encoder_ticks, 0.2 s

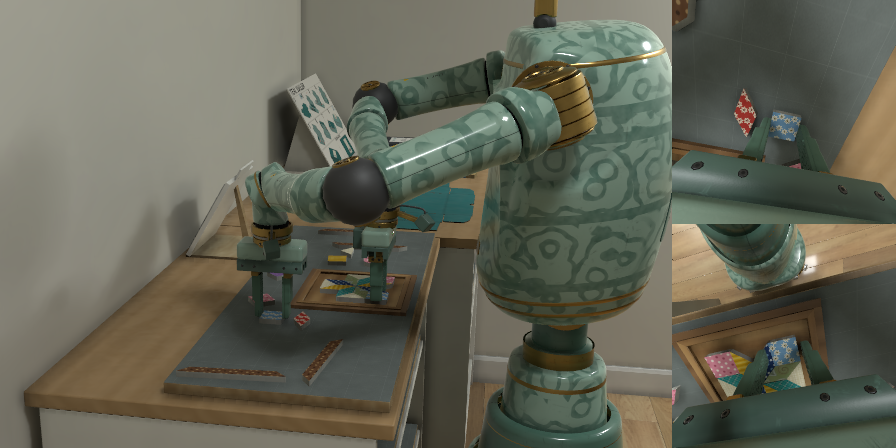R joints 85 5 -108 105 99 -89 -48, 325 34 45, 0 1 -100, 4 100 1, 46. L joints 75 31 -89 88 101 -95 -3, 494 146 39, 0 0 -100, 100 -2 0, 37. Torso joints 348. Base. Camera 179 1568 594, 14 -95 -27, -99 -15 1
3014,2108,818,3246,3179,1038,1505,46,2905,2395,1036,3052,3193,962,2011,37,348,0,0,2048

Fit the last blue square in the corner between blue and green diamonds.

3013,2108,817,3246,3178,1039,1505,51,2905,2394,1036,3051,3194,962,2012,32,348,0,0,2048
